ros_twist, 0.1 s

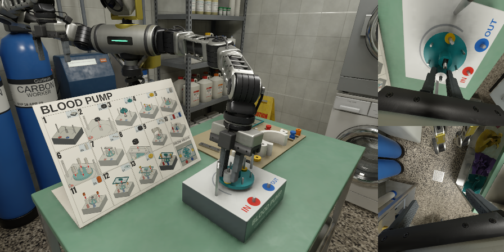R 295 -172 314, 0 0 -100, 0 100 0, 110. L 539 535 107, 13 -6 -99, 45 89 0, 23. Base. Camera 1026 580 440, -88 -26 -40, -29 96 1

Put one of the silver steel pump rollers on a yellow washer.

right_twist: {linear: {x: 0.000, y: 0.000, z: 0.000}, angular: {x: 0.00, y: 0.00, z: 0.00}}
right_gripper: {position: 0.110}
left_twist: {linear: {x: 0.000, y: 0.000, z: 0.000}, angular: {x: 0.00, y: 0.00, z: 0.00}}
left_gripper: {position: 0.038}
cmd_vel: {linear: {x: 0.000, y: 0.000}, angular: {z: 0.00}}
